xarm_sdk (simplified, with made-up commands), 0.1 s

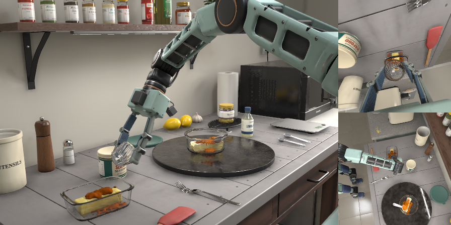R 655 -48 120, 0 58 -82, -100 -1 0, 60. Camera -41 544 422, 66 -72 -21, -74 -67 -2
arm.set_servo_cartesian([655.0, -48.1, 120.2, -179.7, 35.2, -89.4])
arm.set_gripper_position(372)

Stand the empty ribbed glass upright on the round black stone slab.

arm.set_servo_cartesian([656.2, -80.3, 121.2, -179.7, 25.7, -89.4])
arm.set_gripper_position(307)
